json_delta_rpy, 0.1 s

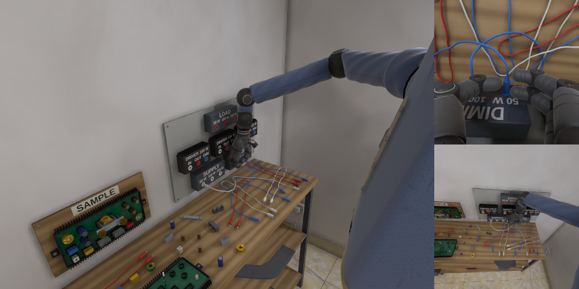R 800 -435 109, 13 -1 -99, 3 100 0, 14, tips 0 -19 158, 15 17 160, -15 17 160. Base. Camera 113 538 750, 60 -70 -40, -77 -63 -6

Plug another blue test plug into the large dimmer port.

{"arm": {"position": {"x": -9.6, "y": 0.2, "z": 5.0}, "rotation": {"roll": 0.5, "pitch": 0.0, "yaw": 3.7}}}
